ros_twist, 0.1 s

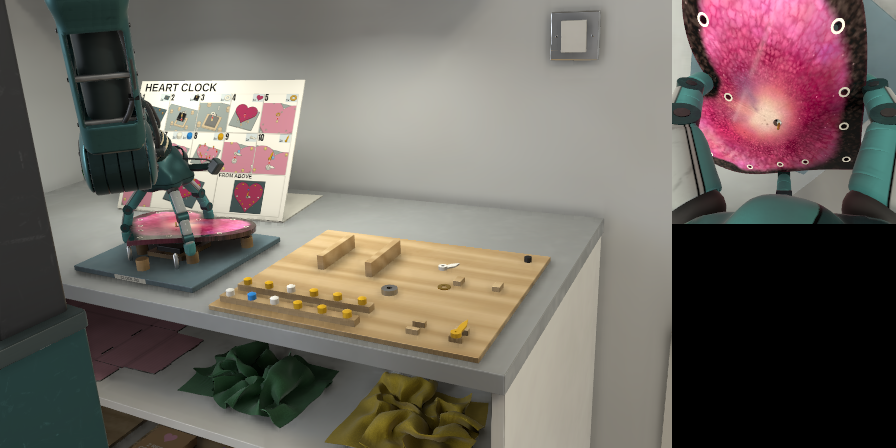R 416 305 907, 5 2 -100, -100 -4 -5, 148, tips 0 -90 148, 76 44 149, -74 43 150. Base. Camera -411 -641 1314, 77 55 -32, 56 -82 -7

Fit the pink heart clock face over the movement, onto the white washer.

twist: {linear: {x: 0.002, y: -0.003, z: 0.021}, angular: {x: -0.02, y: 0.02, z: 0.00}}
gripper: {position: 0.143}
thumb: {thumb_x: 0.000, thumb_y: -0.039, thumb_z: -0.009}
index: {index_x: 0.051, index_y: 0.028, index_z: -0.009}
middle: {middle_x: -0.051, middle_y: 0.028, middle_z: -0.010}
cmd_vel: {linear: {x: 0.000, y: 0.000}, angular: {z: 0.00}}
